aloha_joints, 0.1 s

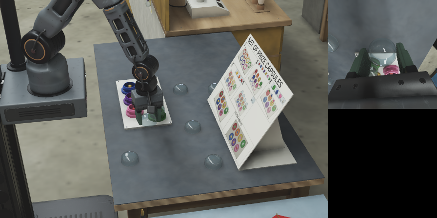R joints 27 30 125 0 24 52, 383 -168 73, 1 -1 -100, -98 -19 -1, 54. Torso joints 583. Base. Camera 245 -1666 1084, 11 83 -55, 99 -14 -2
[0.479, 0.527, 2.182, -0.001, 0.421, 0.900, 0.57, 0.583, 0.000, 0.000, 0.000]

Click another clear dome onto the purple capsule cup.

[0.378, 0.431, 2.273, -0.001, 0.432, 1.001, 0.55, 0.583, 0.000, 0.000, 0.000]
